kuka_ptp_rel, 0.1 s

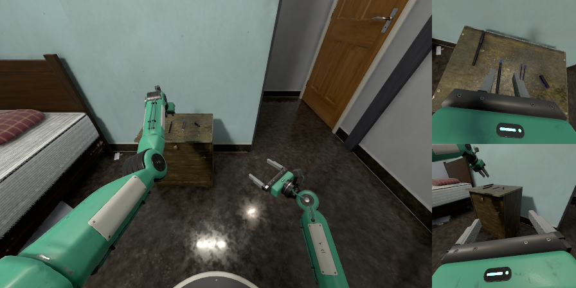R joints -1 13 2 113 -108 43 -60, 597 -193 525, 78 63 -7, 63 -77 13, 110. L joints 70 -6 27 37 -23 -60 172, 953 290 596, 67 5 -74, 7 -100 0, 40. Torso joints 253. Camera 139 1 1053, 77 1 -64, 1 -100 0

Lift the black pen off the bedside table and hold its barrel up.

R: PTP_REL {A1 0.03, A2 0.02, A3 0.01, A4 0.21, A5 -0.21, A6 0.08, A7 0.32}
L: PTP_REL {A1 0.02, A2 -0.04, A3 0.12, A4 0.05, A5 -0.09, A6 -0.03, A7 -0.06}
SET_torso({t1 -9.3})
